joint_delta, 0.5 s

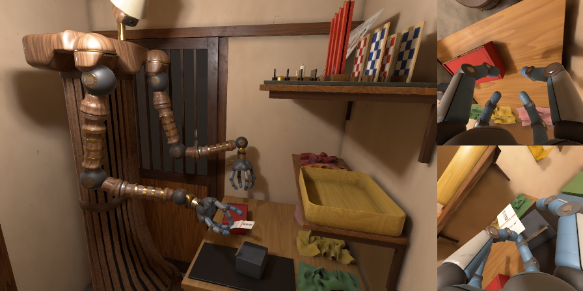R joints -9 -16 -9 98 -83 -28 -95, 649 -165 1018, 96 -16 -21, -21 3 -98, 0, tips 0 10 165, 85 0 179, -1 19 182, -85 0 179. L joints 7 9 9 96 14 -101 -74, 619 305 976, 12 -24 -96, -46 85 -27, 70, tips 0 45 179, 45 0 179, 0 -45 179, -45 0 179. Torso joints 644. Base. Camera 814 -1073 1624, -25 93 -26, 97 26 2

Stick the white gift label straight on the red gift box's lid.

R453525449571850356151501t500506495i500500500m500484492r500500500 L500500500500500500500501t500500500i500500500m500500500r500500500 B500500500
